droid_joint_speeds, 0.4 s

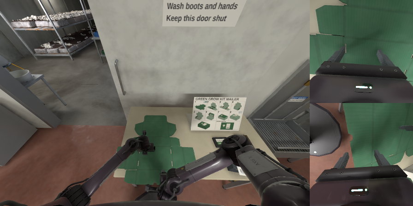R joints 51 22 -124 105 -33 -70 63, 250 -52 34, 41 0 -91, 91 0 41, 80. L joints 10 14 -40 82 -32 -69 70, 431 63 26, 18 0 -98, -1 -100 0, 100. Torso joints 905. Base. Head 0 45. Camera 135 0 819, 71 0 -71, 0 -100 0

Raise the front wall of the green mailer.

[0.01, -0.10, -0.12, -0.16, 0.11, 0.09, 0.03, 0.28, 0.06, -0.01, -0.09, -0.16, 0.08, 0.11, -0.04, 0.09, 0.000, 0.000, 0.000, 0.000, 0.00, 0.00]
